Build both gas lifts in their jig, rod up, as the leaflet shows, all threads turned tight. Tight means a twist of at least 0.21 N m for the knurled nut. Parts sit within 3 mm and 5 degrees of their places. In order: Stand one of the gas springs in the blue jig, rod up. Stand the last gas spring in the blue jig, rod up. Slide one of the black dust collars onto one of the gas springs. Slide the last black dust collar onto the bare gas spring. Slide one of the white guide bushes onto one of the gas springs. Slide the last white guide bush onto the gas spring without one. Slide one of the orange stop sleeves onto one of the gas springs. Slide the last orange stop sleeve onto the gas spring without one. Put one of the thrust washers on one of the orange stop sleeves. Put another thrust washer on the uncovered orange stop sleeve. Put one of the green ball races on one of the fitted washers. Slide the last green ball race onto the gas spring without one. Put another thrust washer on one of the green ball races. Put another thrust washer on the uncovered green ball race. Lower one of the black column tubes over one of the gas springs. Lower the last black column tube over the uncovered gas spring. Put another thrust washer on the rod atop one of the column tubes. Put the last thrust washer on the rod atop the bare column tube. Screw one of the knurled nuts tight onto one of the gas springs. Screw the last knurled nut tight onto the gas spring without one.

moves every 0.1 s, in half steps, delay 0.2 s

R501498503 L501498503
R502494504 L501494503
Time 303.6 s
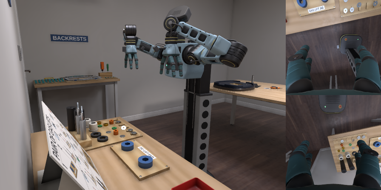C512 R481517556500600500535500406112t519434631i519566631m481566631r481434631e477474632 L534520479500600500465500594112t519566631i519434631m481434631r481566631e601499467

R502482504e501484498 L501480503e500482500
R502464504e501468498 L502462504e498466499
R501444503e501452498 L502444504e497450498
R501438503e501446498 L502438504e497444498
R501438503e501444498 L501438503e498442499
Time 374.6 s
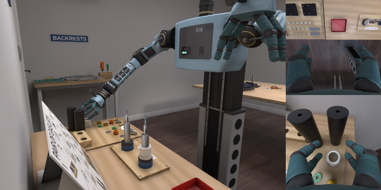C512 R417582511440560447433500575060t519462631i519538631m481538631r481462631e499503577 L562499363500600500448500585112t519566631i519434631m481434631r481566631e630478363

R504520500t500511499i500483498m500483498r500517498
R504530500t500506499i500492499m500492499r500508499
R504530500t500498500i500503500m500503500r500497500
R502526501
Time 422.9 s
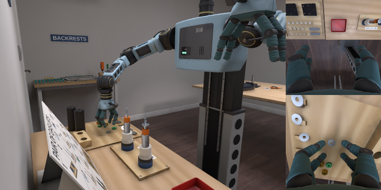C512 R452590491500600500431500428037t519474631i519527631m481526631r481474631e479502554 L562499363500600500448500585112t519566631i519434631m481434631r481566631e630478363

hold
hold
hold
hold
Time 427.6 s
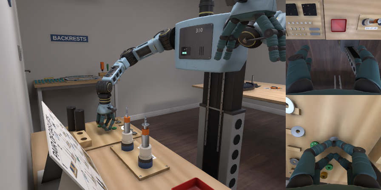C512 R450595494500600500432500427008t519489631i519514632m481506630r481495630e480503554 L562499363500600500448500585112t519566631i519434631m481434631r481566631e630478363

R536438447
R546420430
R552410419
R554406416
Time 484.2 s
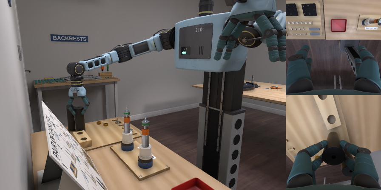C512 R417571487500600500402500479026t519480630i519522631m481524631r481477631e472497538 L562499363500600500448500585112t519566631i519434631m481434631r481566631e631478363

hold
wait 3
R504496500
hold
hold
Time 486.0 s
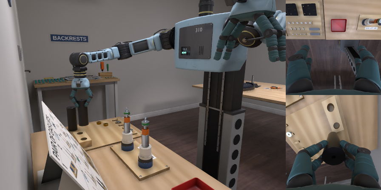C512 R425558480500600500402500479026t519480630i519522631m481524631r481477631e472493541 L562499363500600500448500585112t519566631i519434631m481434631r481566631e631478363

R608422420e490482466
R608422420t499523490
R608422420500500500500
R610420421
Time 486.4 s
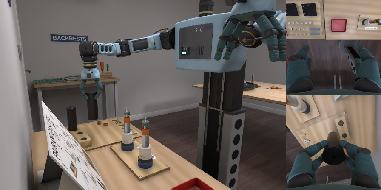C512 R442545468499600500402499479026t519480630i519522631m481524631r481477631e470490539 L562499363500600500448500585112t519566631i519434631m481434631r481566631e630478363

R610420421
R610422421
R610428421
R613436418e503472404
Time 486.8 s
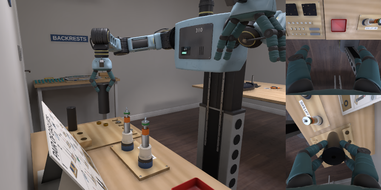C512 R457535456499600500402499480026t519480630i519522631m481524631r481477631e469487530 L562499363500600500448500585112t519566631i519434631m481434631r481566631e630478363

R615452415e509466403
R619472412e516460394
R622490412500500500500e524474396
R618502414e532484394
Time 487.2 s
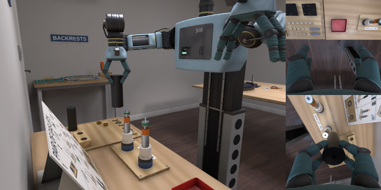C512 R476523441499600501402499480026t519480630i519522631m481524631r481477631e469483516 L562499362500600500448500585112t519566631i519434631m481434631r481566631e630478363

R605508425
R584508440
R555506463
hold
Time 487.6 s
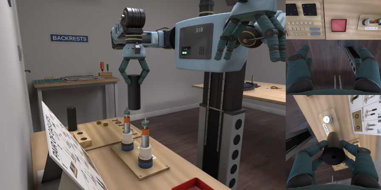C512 R492522428499600501402499480026t519480630i519522631m481524631r481477631e473480499 L562499362500600500448500585112t519566631i519434631m481434631r481566631e630478363

hold
R503498502t499523491i501463479m501462480r501538480
hold
hold
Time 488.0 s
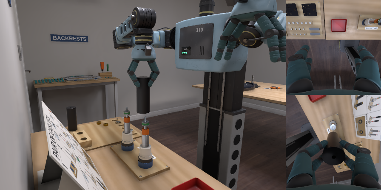C512 R501524422499600501402499480026t519480630i519522631m481524631r481477631e476480493 L562499362500600500448500585112t519566631i519434631m481434631r481566631e630478363

R505498487
R508498470
R512498456
R511500453
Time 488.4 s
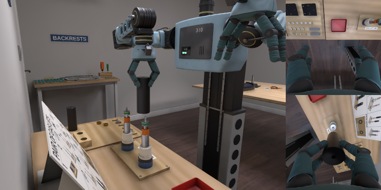C512 R501524421499600501402499480026t519480630i519522631m481524631r481477631e476480492 L562499362500600500448500585112t519566631i519434631m481434631r481566631e630478363

R511504462
R507512476
R503532490
R503554499
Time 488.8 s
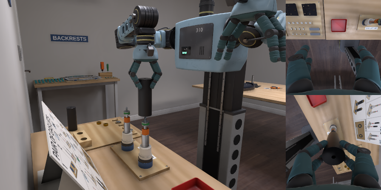C512 R503524415499600501402499480026t519480630i519522631m481524631r481477631e480480486 L562499362500600500448500585112t519566631i519434631m481434631r481566631e630478363

R501576503
R501588503e504536498
R501592503
R501592503
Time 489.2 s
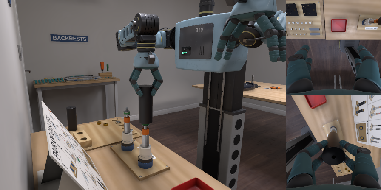C512 R503532412499600501402499480026t519480630i519522631m481524631r481477631e481483485 L562499363500600500448500585112t519566631i519434631m481434631r481566631e630478363

R502580504
R502564504i501463479m501462480r501538480
R502540504i501463479m501462480r501538480
Ri501463479m501462480r501538480
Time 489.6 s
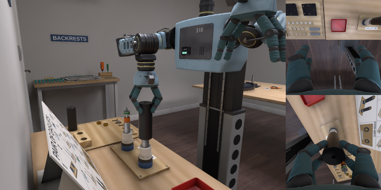C512 R503547412499600501402499480026t519480630i519522631m481524631r481477631e482490485 L562499362500600500448500585112t519566631i519434631m481434631r481566631e630478363

Ri501463479m501462480r501538480
Ri501463479m501462480r501538480
R500498504i501463479m501462480r501538480
Ri501463479m501462480r501538480
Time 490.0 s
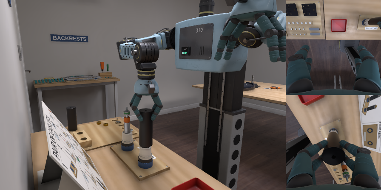C512 R504552412499600501402499479026t519480630i519522631m481524631r481477631e482492485 L562499362500600500448500585112t519566631i519434631m481434631r481566631e630478363

Ri501463479m501462480r501538480
R498502503i501463479m501462480r501538480
R498508503i501463479m501462480r501538480
R498516503i501463479m501462480r501538480
R501520503i501463479m501462480r501538479
